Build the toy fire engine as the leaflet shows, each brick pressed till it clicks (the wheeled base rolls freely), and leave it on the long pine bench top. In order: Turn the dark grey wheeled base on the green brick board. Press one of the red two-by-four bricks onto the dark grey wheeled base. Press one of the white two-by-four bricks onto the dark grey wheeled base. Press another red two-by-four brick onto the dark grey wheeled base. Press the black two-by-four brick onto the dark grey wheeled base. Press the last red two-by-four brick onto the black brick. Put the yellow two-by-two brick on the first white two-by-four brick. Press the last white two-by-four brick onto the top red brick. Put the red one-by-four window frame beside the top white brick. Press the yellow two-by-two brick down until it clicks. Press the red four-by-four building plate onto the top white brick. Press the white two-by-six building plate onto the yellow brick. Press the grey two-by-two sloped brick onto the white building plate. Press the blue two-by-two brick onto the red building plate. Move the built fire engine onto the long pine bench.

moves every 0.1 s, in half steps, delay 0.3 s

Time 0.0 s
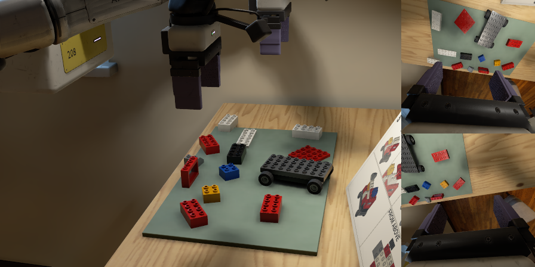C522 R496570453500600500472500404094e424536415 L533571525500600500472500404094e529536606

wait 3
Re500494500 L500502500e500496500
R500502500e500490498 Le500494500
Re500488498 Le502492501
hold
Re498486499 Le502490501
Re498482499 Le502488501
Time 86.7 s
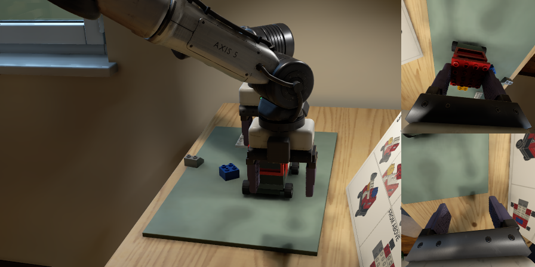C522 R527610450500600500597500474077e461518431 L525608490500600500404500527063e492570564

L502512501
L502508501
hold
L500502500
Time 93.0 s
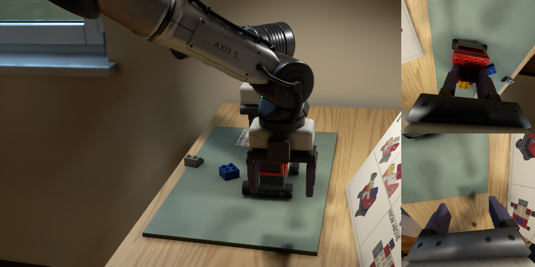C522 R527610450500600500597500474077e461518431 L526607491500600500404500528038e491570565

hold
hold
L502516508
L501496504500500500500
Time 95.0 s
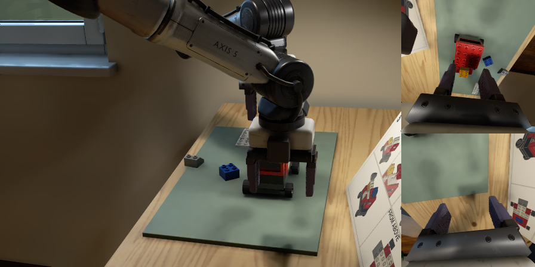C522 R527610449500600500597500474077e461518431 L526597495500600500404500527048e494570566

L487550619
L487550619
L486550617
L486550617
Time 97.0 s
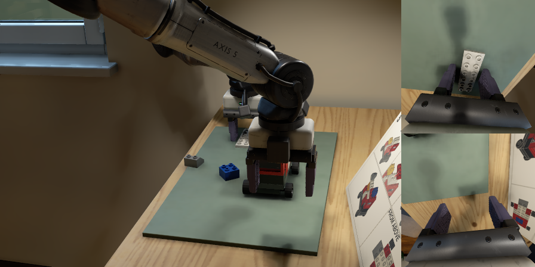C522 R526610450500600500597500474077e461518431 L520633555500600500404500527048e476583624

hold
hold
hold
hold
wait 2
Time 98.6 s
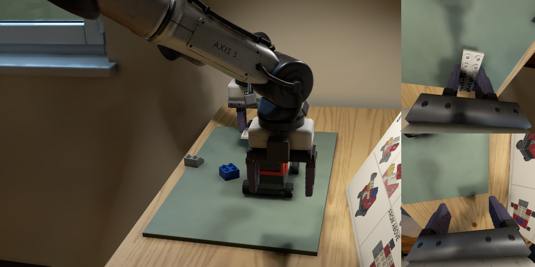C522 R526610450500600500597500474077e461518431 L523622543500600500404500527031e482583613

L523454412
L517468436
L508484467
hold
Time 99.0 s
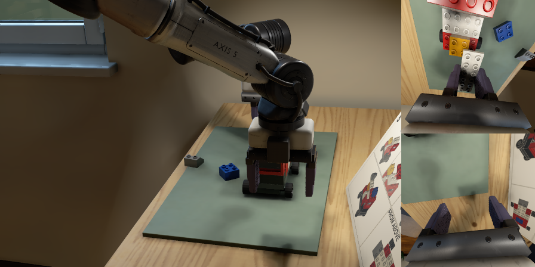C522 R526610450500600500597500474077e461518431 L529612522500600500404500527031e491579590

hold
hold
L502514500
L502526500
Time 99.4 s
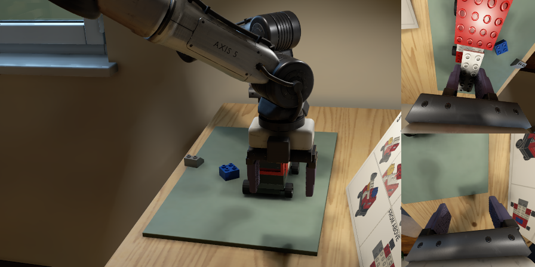C522 R526610450500600500597500474077e461518431 L531606510500600500404500527031e494576581

L500532500
L498530500
L498522499
L500512498
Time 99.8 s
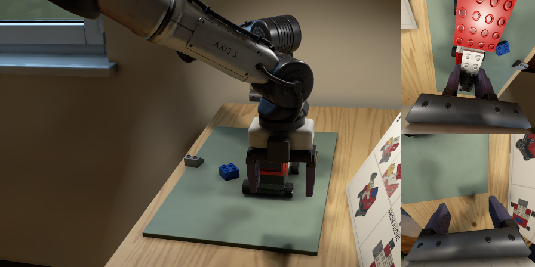C522 R526610450500600500597500474077e461518431 L532609511500600500404500527031e494576582

L500508498
L500506498
hold
L500502500
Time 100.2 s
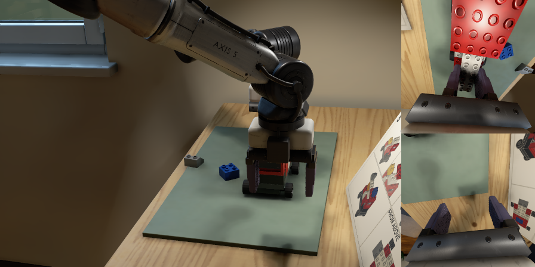C522 R526610450500600500597500474077e461518431 L531614510500600500404500527031e493577582

hold
hold
L500506502
L500510502
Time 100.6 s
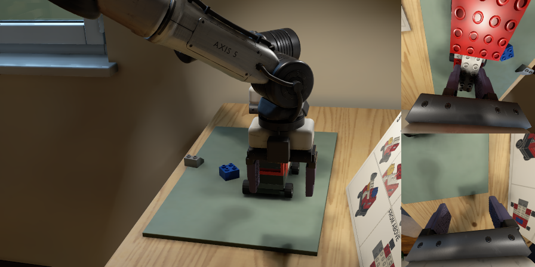C522 R526610450500600500597500474077e461518431 L531614510500600500404500527031e493577582

L501514504
L501518504502500500500
hold
hold
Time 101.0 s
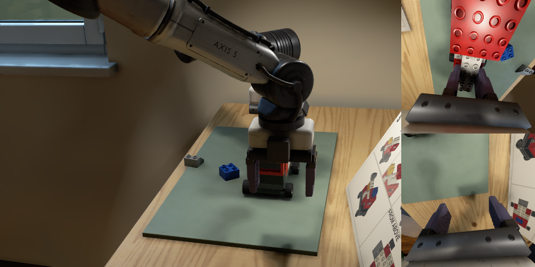C522 R526610450500600500597500474077e461518431 L531614510500600500404500527031e493577582

hold
hold
L500508502
L500504502500500500514
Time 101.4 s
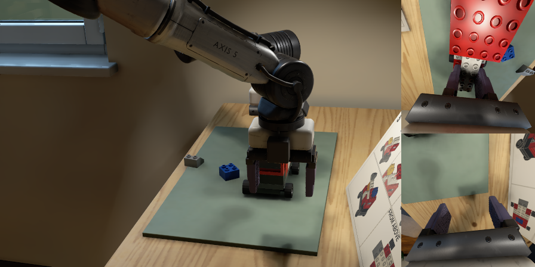C522 R526610450500600500597500474077e461518431 L531615510500600500404500527031e493577582

L500502500
hold
hold
hold
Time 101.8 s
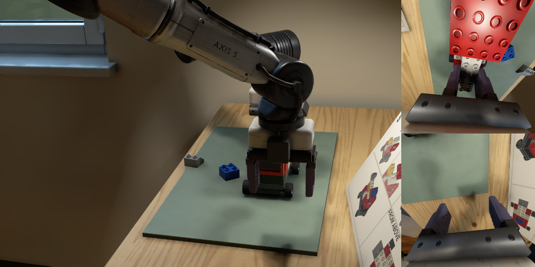C522 R526610450500600500597500474077e461518431 L531615510500600500404500527031e493577582

hold
hold
hold
hold
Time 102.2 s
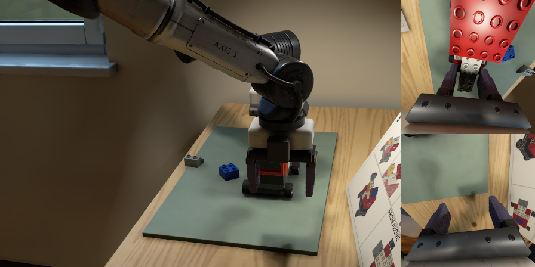C522 R526610450500600500597500474077e461518431 L531615510500600500404500527045e493577582

hold
L498496500
L495474503
L483454506500502500503
L442464523500510500500
L394486539500516500500
L367500553500520500500e424534565
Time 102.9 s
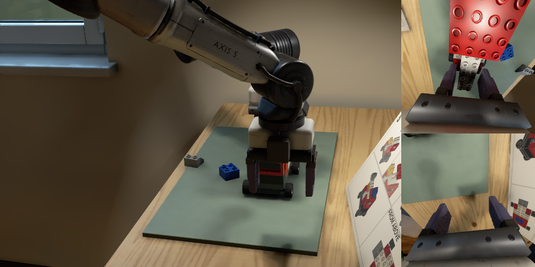C522 R526610450500600500597500474077e461518431 L531613510500600500404500527045e493577582

L365502553500520500500e422530565
L374502549500520500500e429522561
L389508543502518501500
L426528527502512501500
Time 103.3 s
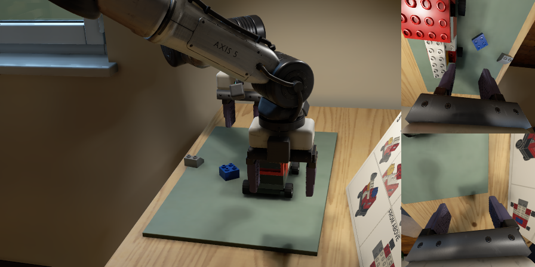C522 R526610450500600500597500474077e461518431 L513608518500600500407501537048e483582591

L466548513
L493556504
L498552500
L500532500
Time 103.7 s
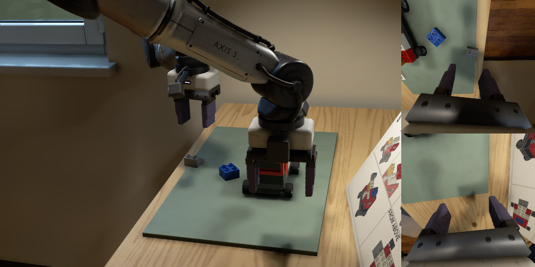C522 R526610450500600500597500474077e461518431 L492609526500600500412500547048e471585603

L500512500
hold
hold
L500526500
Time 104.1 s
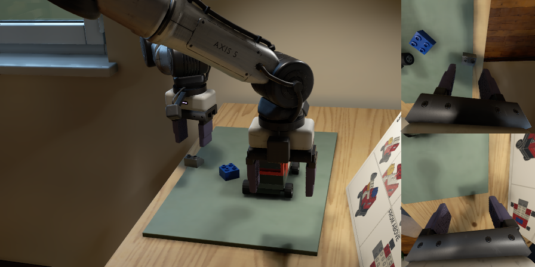C522 R526610450500600500597500474077e461518431 L490621527500600500412500548048e470585605

L500550500
L500556500500498500500
L500546500
L500528500
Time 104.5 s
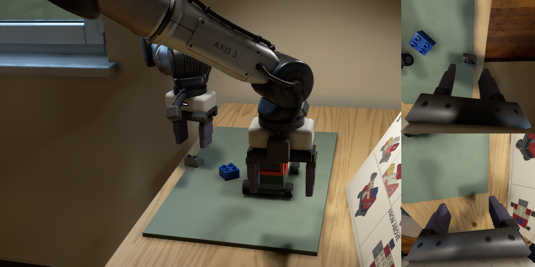C522 R526610450500600500597500474077e461518431 L490622527500600500412500548048e470585605

hold
hold
L500498500500500500470
hold
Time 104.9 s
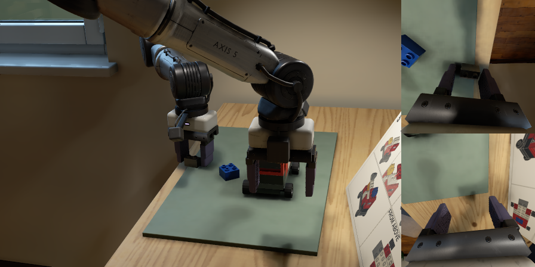C522 R526610450500600500597500474077e461518431 L490632527500600500412500547048e470585606

hold
hold
hold
hold
hold
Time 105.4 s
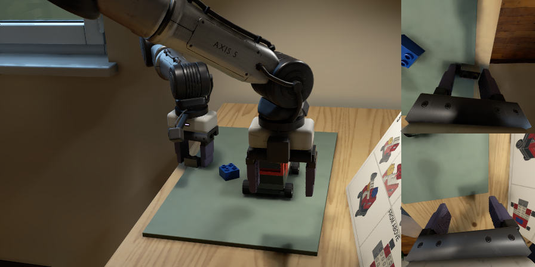C522 R526610450500600500597500474077e461518431 L490632527500600500412500547047e470585606

hold
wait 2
R500474508502500500460 L500464500
R502452524508500498460 L504424499
R506458564519500495460 L528396495500498500500
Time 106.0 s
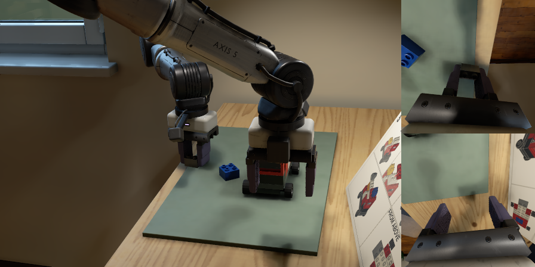C522 R526610450500600500597500474077e461518431 L490632527500600500412500547031e470585606

R507484608533500492500e501510504 L555392490500494500500
R508498636541502490460e503526512 L594422486500488500500
R508498638543502489460e504534516 L623460481502482500500
R508498636543502489462e503542520 L641488477502480500500
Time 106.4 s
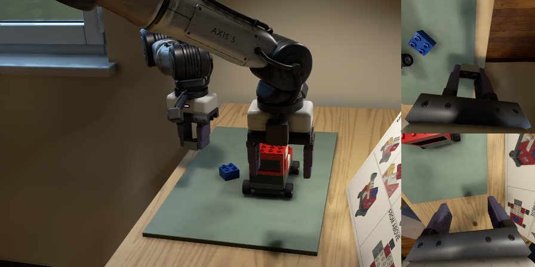C522 R527604453501600504597500474073e460516429 L490622526500600500412500547031e472585605

R509496632541502490500e504546524 L638498475500482500500
R507500624539502490500e503548526 L617506481500484500500
R506506606534502489500 L587512486500486498500
R502520565521500493500 L547510492
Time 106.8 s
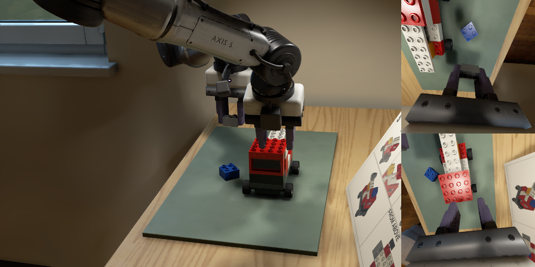C522 R529603484510593535596500473037e461522432 L515608522500600501407500537031e485582595

R499534527 L516504498
R500528506502500500500
hold
hold
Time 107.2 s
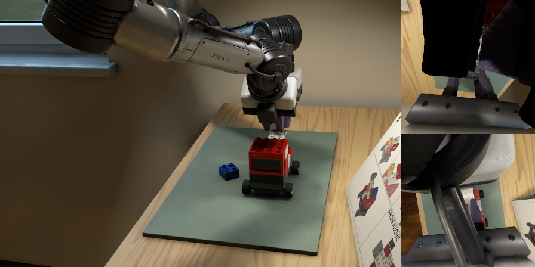C522 R530603504516583554596500472012e462532438 L533610519500600501404500528031e495578589

hold
R500510498 L500506500
R500518498 L500512500
R500518500
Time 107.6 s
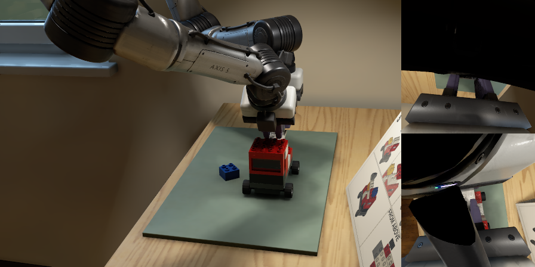C522 R530608506516582555596500472012e462534440 L534610519500600500404500528031e495578589

R500512500 L500504500
R502506500 L500504500
L500506500
R500502500
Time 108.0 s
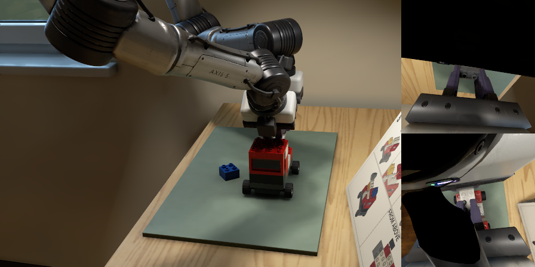C522 R530610506516582555596500472012e461536441 L534611519500600500404500528031e494578589

hold
hold
R500504500 L500506502
R500506500 L500510502
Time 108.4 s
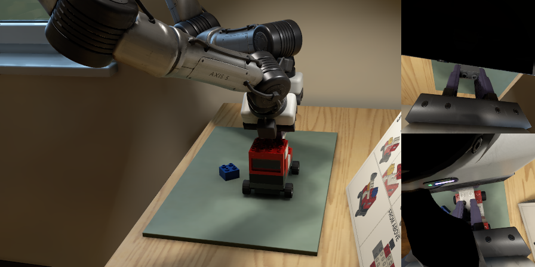C522 R530611506516582555596500472012e461536441 L534612519500600500404500528031e494578589

R500508500 L501514504
L501518504502500500500
R500510500
hold
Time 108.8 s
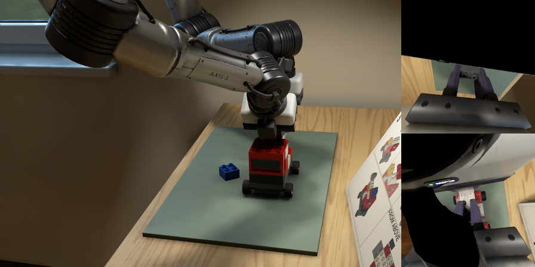C522 R530611506516582555596500472012e461536441 L534612519500600500404500528031e494578589

hold
R500506500 L500508502
R500502500 L500502500500500500514
hold
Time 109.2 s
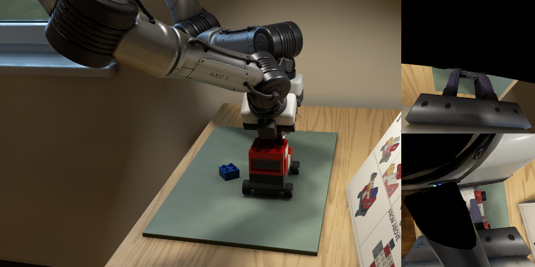C522 R530611506516582555596500472012e461537441 L534613519500600501404500528031e494578589

hold
hold
hold
hold
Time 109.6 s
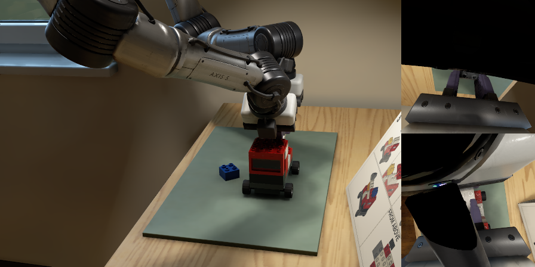C522 R530611506516582555596500472012e461537441 L534613519500600501404500528031e494578589

L500498500
hold
R500500500
hold
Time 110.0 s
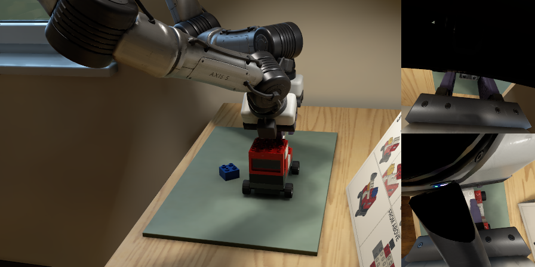C522 R530611506516582555596500472012e461537441 L534613519500600501404500528045e494578589

R500496500 L500494500
R494474501500502500500e500478485 L502470501
R488452503496506501536 L510448508
R484458500487520505500e502458477 L538454527e521494511
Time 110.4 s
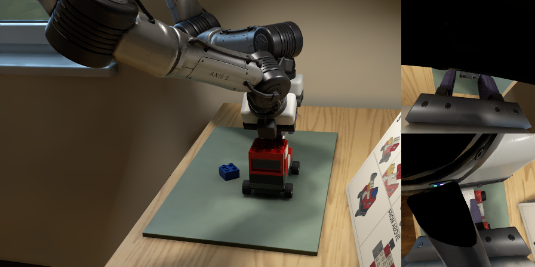C522 R530611506516582555596500472012e461536441 L534613519500600501404500528045e494578589

R478478502478536510500e497482486 L564476550500504500500e532492527
R468492506471546516500e486510495 L571504560
R456496507468556521500e491520504 L560534551500504500500
R451500502467560525500e503518514 L541558533
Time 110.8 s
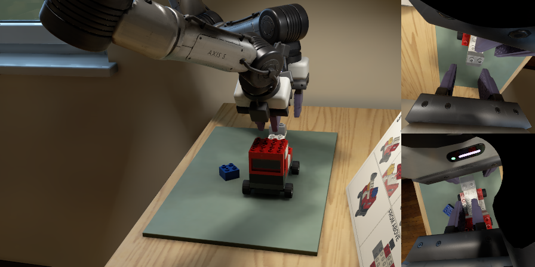C522 R527604506519586548593500463021e462530437 L539604522500600500404500528045e497577590

R453504502468562527500e516514523 L520566515
R458510505472562530500e522516529 L505554503
R460516506476560535500 L500530498
R462532504483550531500
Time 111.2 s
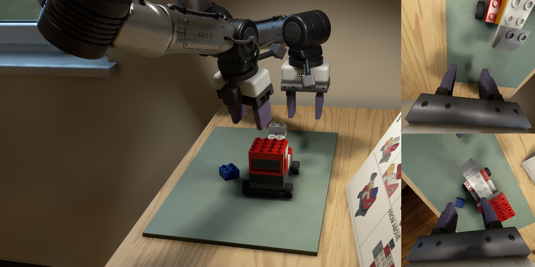C522 R519603507518596519571501430048e460533437 L550612531500600500405500531045e502576596

R467554506490526517500
R473570507
R484570504 L498500500
R494552501
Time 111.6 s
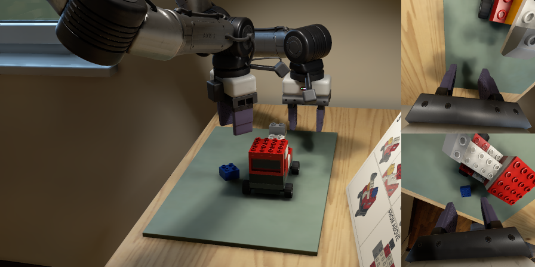C522 R511608508501600501539500408048e464537443 L551618531500600500405500531045e501576596

R500524500
R500506500 L500500500
hold
hold
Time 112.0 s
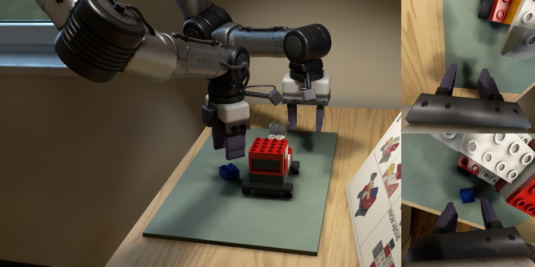C522 R508620509500600500539500408048e462544448 L550618531500600500405500531045e501576597

R498524500
R498548500
R498556500e499520519
R500546500
R501526498
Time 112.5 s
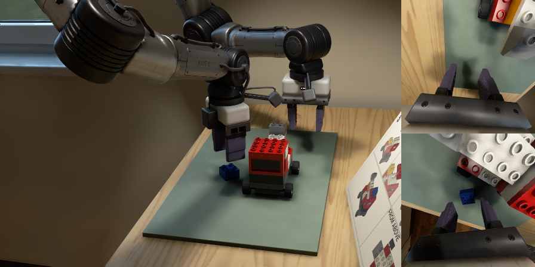C522 R508621508500600500539500408048e462545448 L550618531500600500405500531045e501577597

R500510498500502500500
hold
R500500500500500500469
hold
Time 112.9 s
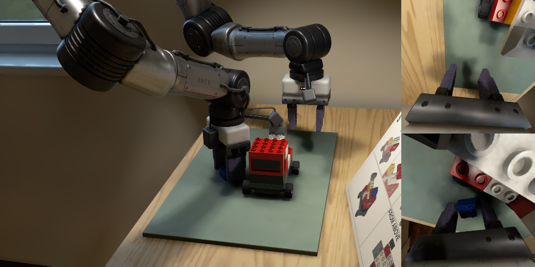C522 R508631508500600500539500408048e461549452 L550618532500600500405500531045e501577597

hold
hold
hold
hold
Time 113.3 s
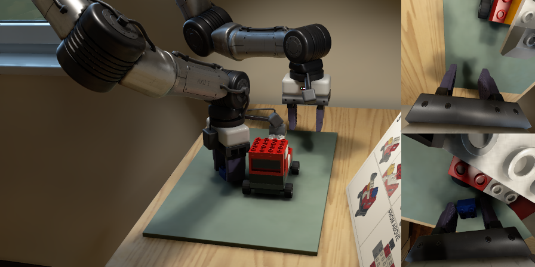C522 R507631508500600500538500408043e461549452 L550618531500600500405500531045e501577597

hold
hold
R500468500
R500432500
R505398495
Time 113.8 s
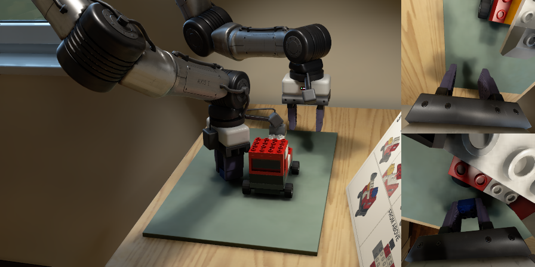C522 R507631508500600500538500408031e461549452 L550618531500600500405500531045e501577597

R510386491500498500500e515442461
R520400482500482500500
R532428471500462502500
R538460463500442502500
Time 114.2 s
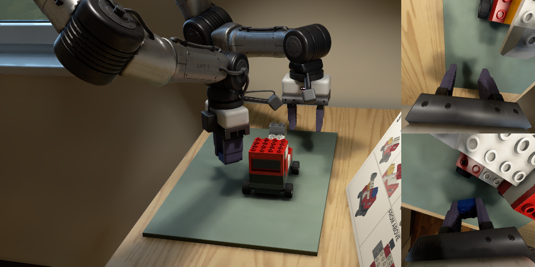C522 R508619508500600500538500408031e462544447 L550618531500600500405500531045e501577597

R543480458500430500500
R551494450500428500500
R558502444500430500500
R548510455500436500500
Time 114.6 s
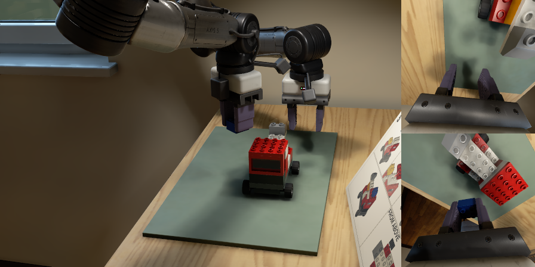C522 R512604504500600500555500416031e466532441 L550618531500600500405500531045e501577597

R532512471500446498500e514484505
R514510488500468498500
R505504495
hold
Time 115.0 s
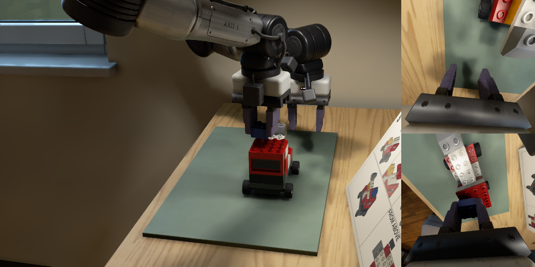C522 R524603492500600500591500459031e468526441 L550618531500600500405500531045e501577597

R500500500500500500500
R500500500
R500506500
R500510498
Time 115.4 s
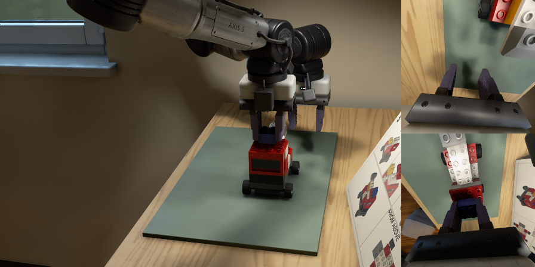C522 R526605491500600500596500472031e470525441 L550618531500600500405500531045e501577597

R500510498
R500508500
hold
hold
hold
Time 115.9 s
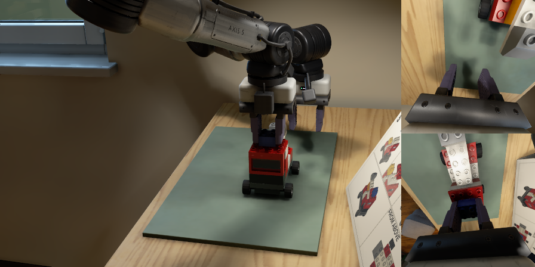C522 R526606490500600500596500472031e469526442 L550618531500600500405500531045e501577597

hold
R500500500
R500496500
hold
